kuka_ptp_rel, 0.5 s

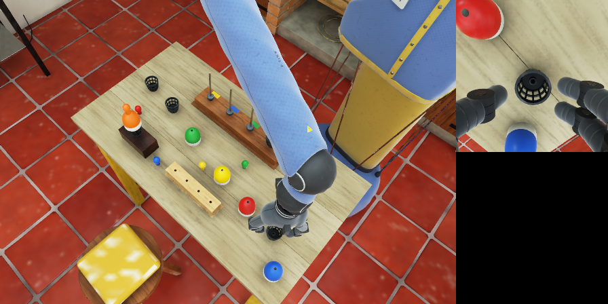R joints 101 1 -113 92 -67 10 35, 706 180 74, 0 0 -100, -83 56 0, 54, tips 0 -39 177, 15 37 178, -15 37 178. Torso joints 734. Base. Camera 981 292 992, -30 -36 -88, -80 60 2

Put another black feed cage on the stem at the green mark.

PTP_REL {A1 -2.05, A2 -0.35, A3 -1.02, A4 -0.93, A5 0.92, A6 -1.71, A7 -0.52}
GRIP(54.2)
